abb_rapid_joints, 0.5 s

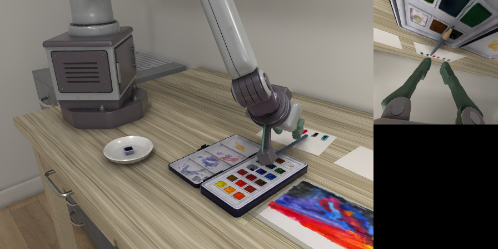R joints 45 79 70 60 63 36, 447 -208 805, 44 65 -62, -82 57 1, 22. Camera 295 -799 1098, -8 90 -43, 100 8 -3
MoveAbsJ [44.8,78.8,70.0,59.9,62.7,35.9], vmax, fine, tool0;
g_MoveTo 21.8;

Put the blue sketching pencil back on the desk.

MoveAbsJ [44.9,79.5,69.7,62.4,62.2,35.5], vmax, fine, tool0;
g_MoveTo 16.8;
